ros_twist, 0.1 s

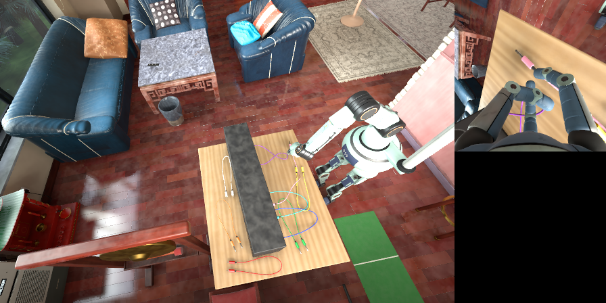R 426 -145 47, -12 -59 -80, 15 79 -60, 23, tips 0 28 102, 13 8 146, -13 8 146. Base. Camera 942 456 1254, -6 -51 -86, -96 27 -9

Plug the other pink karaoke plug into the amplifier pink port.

twist: {linear: {x: -0.006, y: -0.032, z: -0.048}, angular: {x: 0.00, y: 0.00, z: 0.00}}
gripper: {position: 0.023}
thumb: {thumb_x: 0.000, thumb_y: 0.000, thumb_z: 0.000}
index: {index_x: 0.000, index_y: 0.000, index_z: 0.000}
middle: {middle_x: 0.000, middle_y: 0.000, middle_z: 0.000}
cmd_vel: {linear: {x: 0.000, y: 0.000}, angular: {z: 0.00}}
